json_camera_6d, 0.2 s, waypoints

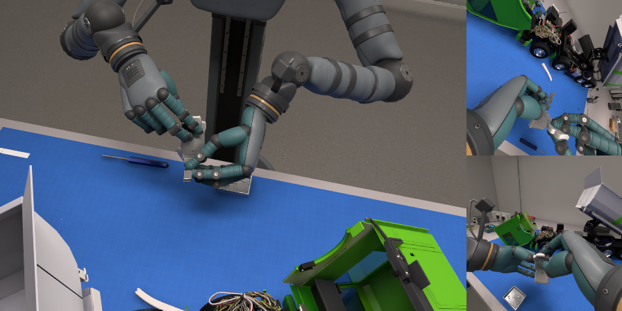R -65 -41 790, 60 69 41, 8 45 -89, 0, tips 15 38 124, 24 52 126, 6 54 125, -10 43 56, -22 41 51. L -62 18 801, -95 30 -1, -30 -95 7, 0, tips 16 -44 123, 21 -54 126, 4 -51 124, -13 -47 121, -27 -49 109. Camera 747, 9 -65 -76
{"right": {"position": [-0.065, -0.041, 0.790], "rotation": [0.797, -0.566, -0.212, 0.083, 0.450, -0.889], "gripper": 0.000, "thumb": [0.015, 0.038, 0.124], "index": [0.024, 0.052, 0.126], "middle": [0.006, 0.054, 0.125], "ring": [-0.010, 0.043, 0.056], "little": [-0.022, 0.041, 0.051]}, "left": {"position": [-0.062, 0.018, 0.801], "rotation": [-0.010, -0.074, -0.997, -0.298, -0.952, 0.074], "gripper": 0.000, "thumb": [0.016, -0.044, 0.123], "index": [0.021, -0.054, 0.126], "middle": [0.004, -0.051, 0.124], "ring": [-0.013, -0.047, 0.121], "little": [-0.027, -0.049, 0.109]}}

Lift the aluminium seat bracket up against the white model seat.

{"right": {"position": [-0.067, -0.038, 0.791], "rotation": [0.778, -0.597, -0.196, 0.093, 0.417, -0.904], "gripper": 0.000, "thumb": [0.023, 0.083, 0.094], "index": [0.016, 0.023, 0.110], "middle": [0.004, 0.032, 0.110], "ring": [-0.010, 0.043, 0.056], "little": [-0.022, 0.041, 0.051]}, "left": {"position": [-0.062, 0.018, 0.801], "rotation": [-0.010, -0.074, -0.997, -0.298, -0.952, 0.074], "gripper": 0.000, "thumb": [0.015, -0.082, 0.098], "index": [0.018, -0.020, 0.105], "middle": [0.005, -0.037, 0.115], "ring": [-0.012, -0.044, 0.120], "little": [-0.027, -0.049, 0.109]}}
